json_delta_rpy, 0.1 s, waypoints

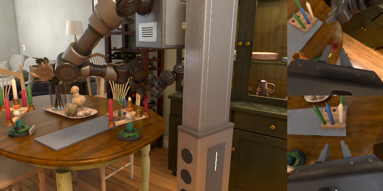R 461 -119 129, 54 34 -77, 53 -85 0, 35. L 304 4 214, 39 -53 -75, -80 -60 0, 30. Base. Camera -740 749 525, 79 -56 -23, -58 -82 0

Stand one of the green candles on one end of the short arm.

{"right": {"position": {"x": 44.2, "y": 52.0, "z": 16.8}, "rotation": {"roll": -0.4, "pitch": 0.4, "yaw": -5.8}}, "left": {"position": {"x": -40.1, "y": 66.2, "z": 17.0}, "rotation": {"roll": -0.9, "pitch": -0.5, "yaw": 0.0}}}
